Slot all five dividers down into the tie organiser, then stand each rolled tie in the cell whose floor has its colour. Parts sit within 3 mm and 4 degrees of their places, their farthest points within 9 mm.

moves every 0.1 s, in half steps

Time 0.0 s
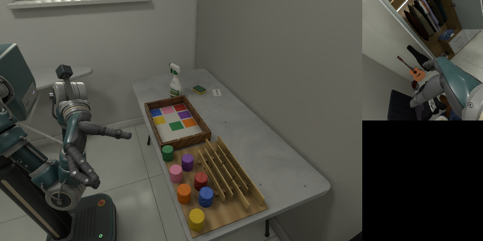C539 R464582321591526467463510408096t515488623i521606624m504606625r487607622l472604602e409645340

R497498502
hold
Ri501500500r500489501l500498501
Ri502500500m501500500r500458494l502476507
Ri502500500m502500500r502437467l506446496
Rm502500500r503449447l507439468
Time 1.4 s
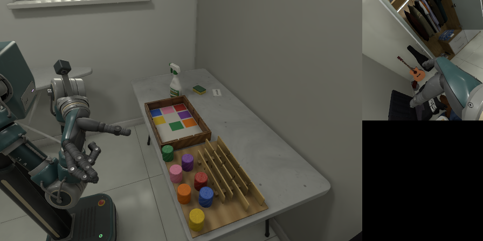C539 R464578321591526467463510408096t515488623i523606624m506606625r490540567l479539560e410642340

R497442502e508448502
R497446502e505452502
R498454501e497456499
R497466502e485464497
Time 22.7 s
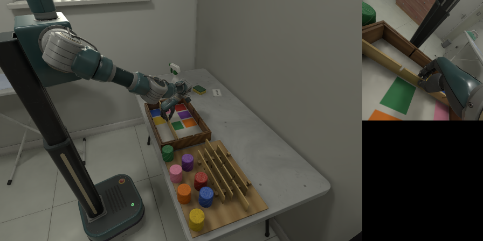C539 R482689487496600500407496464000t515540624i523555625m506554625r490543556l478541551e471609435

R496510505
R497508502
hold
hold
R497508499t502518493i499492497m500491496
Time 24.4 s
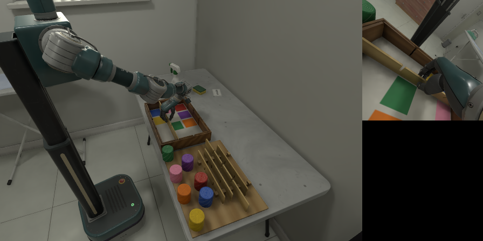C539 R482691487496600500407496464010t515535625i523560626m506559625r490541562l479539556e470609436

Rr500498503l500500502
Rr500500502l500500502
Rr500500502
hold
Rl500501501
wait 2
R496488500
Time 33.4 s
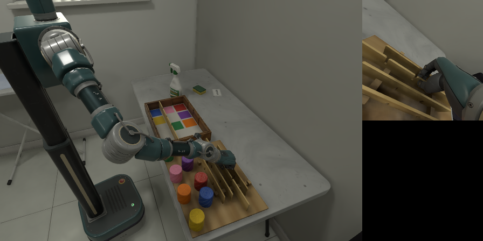C539 R551688396513599505593486533001t515539624i524555626m507555625r490540561l479540555e459602351

R497446502
R497434502r500500497l500501498
R497428502
R495434503
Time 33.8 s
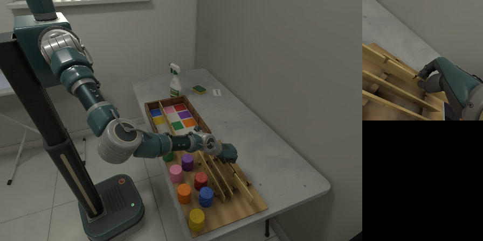C539 R551676396513599505593486533001t515539624i524555626m507556625r491540558l479541553e459595346

R497448502r499501498l500501498
R497468502
R496486500
R497494502r500502499
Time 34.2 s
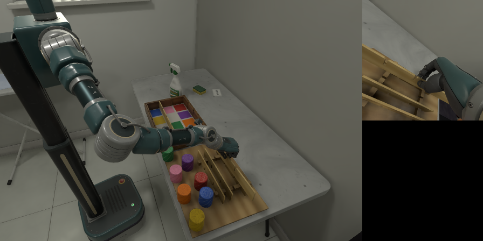C539 R551669396513599505593486533001t515539624i524555626m507556625r490541556l478542551e459590343

hold
hold
R492490509
R487482521
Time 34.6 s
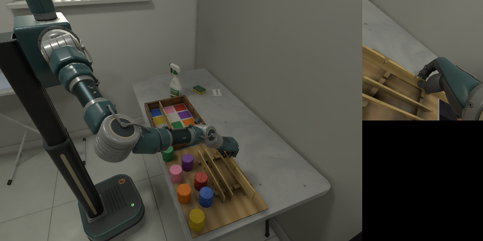C539 R551668397513599505593486533001t515539624i524555626m507556625r490543556l478542551e459590343

R474480547
R460482571
R449486596500502500500e498532517
R445488605499502503500e501542527
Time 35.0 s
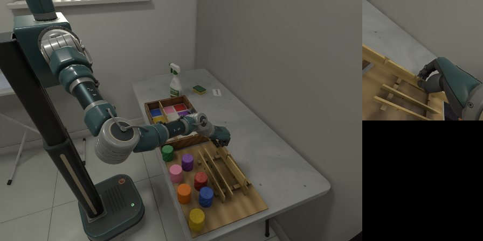C539 R543665412513599505594486532001t515539624i524555626m507556625r490543556l478542551e458594344

R443492610e502552536
R443494610e500558544
R443496610e502558552
R443496610
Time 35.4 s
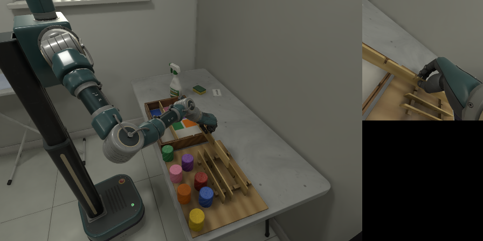C539 R532664433512599504594487532001t515539624i524555626m507556625r490543556l478542551e458605353

R443498610499500503500
R443498610
R443498610
R442502609
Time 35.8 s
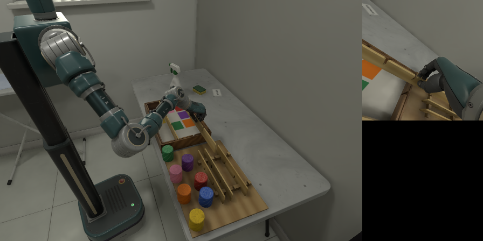C539 R522664455511599504594488532001t515539624i524555626m507556625r490543556l478542551e459617367

R442502609498502501500e501544587
R444502608499502503500e501538591
R446504607e498534591
R447508601
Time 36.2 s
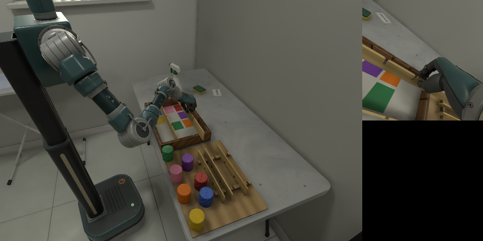C539 R511665477510599504594490531001t515539624i524555626m507556625r490543556l478542551e458625385

R453508591500500500500
R459512578
R466518561
R473522545
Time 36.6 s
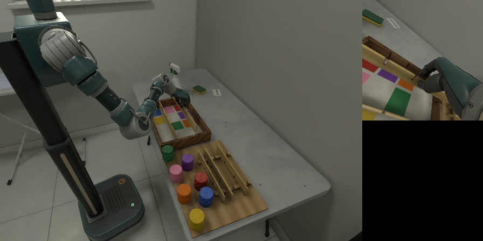C539 R503668492509600503594490531001t515539624i524555626m507556625r490543556l478542551e455630400

R484522525500500500500
R493520511
R497514502
hold
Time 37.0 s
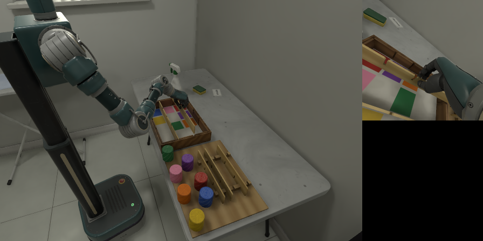C539 R502672494509600503595490531001t515539624i524555626m507556625r490543556l478542551e454631403

hold
hold
Rt503513495m499495498
hold
hold
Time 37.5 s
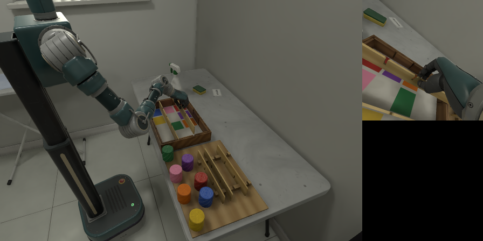C539 R502672494509600503595490531001t515539624i524555626m506556625r490543556l478542551e454631403

R499500498
hold
hold
hold
R496500505
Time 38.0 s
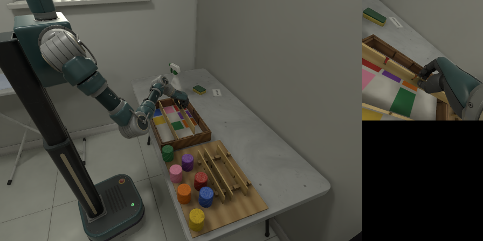C539 R502672494509600503595490531001t515539624i524555626m506556625r490543556l478542551e454631403

R496504509
R496508509
R497512506
R498514504
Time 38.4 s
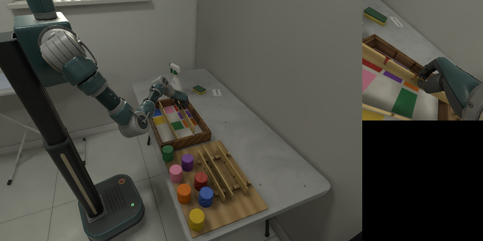C539 R502674495509600503595490531001t515539624i524555626m506556625r490543556l478542551e453632404

R497516502e504498500
R498516501e504498500
R499512498
R497510499
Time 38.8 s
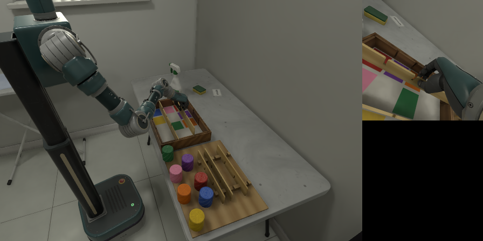C539 R502676495509599504594490531001t515540624i524555626m506556625r490543556l478542551e453631404

hold
hold
hold
R498502497t503516494i498491496m500493497
R496502493501500497500t504526488i497486494m499488494r500500501l500500501
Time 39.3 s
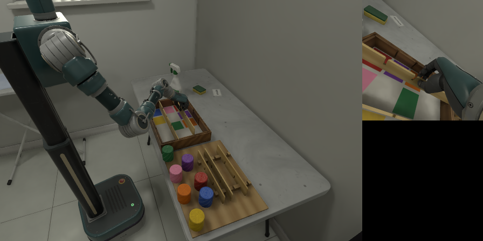C539 R502676495509600504594490531000t515540624i524555626m506556625r490543556l478542551e453631404

R496506493t505533483i496482492m499485492
R497508495499500498500m499485492l501500500
R497512502r500501499l500500499
R495514507
